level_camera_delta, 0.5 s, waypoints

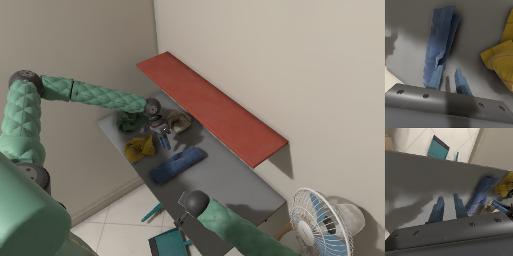R -2 1055 587, -9 88 46, -86 -30 40, 24. L -124 1089 918, 29 88 -37, -55 47 69, 30. Base. Camera 1164, 0 72 69, 100 0 0

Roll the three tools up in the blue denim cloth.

R485526600492518524486 L503518505485500489480 B500500500
